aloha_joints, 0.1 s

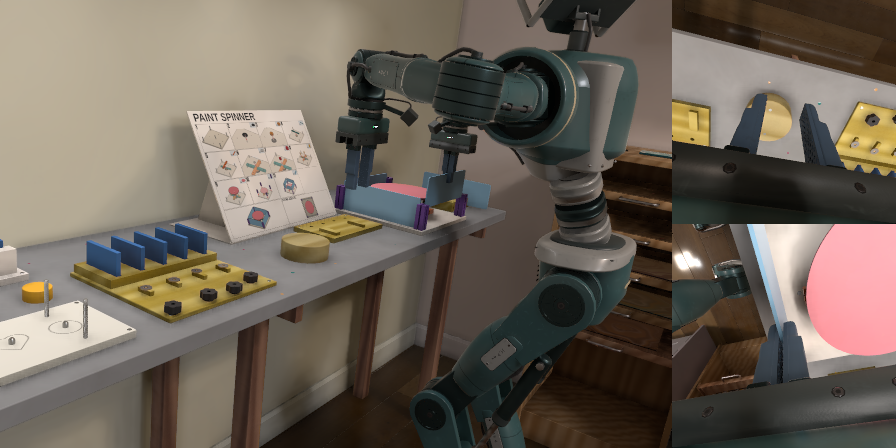R joints 76 42 -80 131 -98 97 -3, 321 -125 131, 0 -1 -100, 100 0 0, 2. L joints 81 99 -76 134 94 -93 36, 280 382 179, 0 0 -100, -1 100 0, 34. Torso joints 387. Base. Camera -314 1342 389, 53 -81 -25, -81 -57 10
[1.414, 1.722, -1.329, 2.330, 1.648, -1.617, 0.623, 0.31, 1.318, 0.730, -1.395, 2.280, -1.715, 1.701, -0.049, 0.02, 0.387, 0.000, 0.000, 0.000]

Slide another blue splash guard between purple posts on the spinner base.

[1.414, 1.722, -1.329, 2.330, 1.648, -1.617, 0.623, 0.31, 1.294, 0.732, -1.416, 2.276, -1.753, 1.684, -0.056, 0.00, 0.387, 0.000, 0.000, 0.000]
